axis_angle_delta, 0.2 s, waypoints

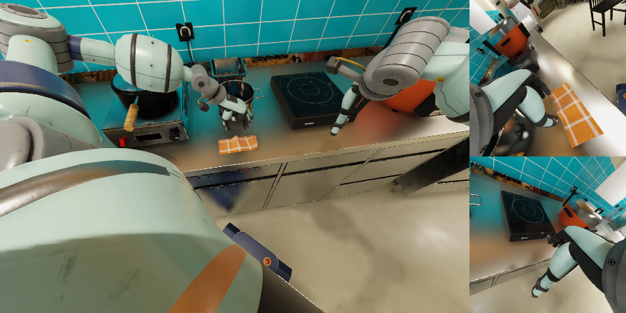R 539 7 1129, 0 0 -100, 100 0 0, 96, tips 15 -12 123, 21 106 124, 4 106 125, -13 107 122. L 476 301 978, 0 0 -100, -70 72 0, 51, tips 15 -14 124, 21 -80 126, 4 -80 125, -13 -81 122. Camera 108 42 1432, 46 34 -82, 58 -81 -1

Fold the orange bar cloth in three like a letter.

right position: 0.0 0.0 0.0
left position: -0.1 -0.7 -3.0; rotation: -0.87 0.38 0.32 3.1; gripper: 5.2; thumb: 0.0 0.0 0.0; index: 0.0 0.0 0.0; middle: 0.0 0.0 0.0; ring: 0.0 0.0 0.0
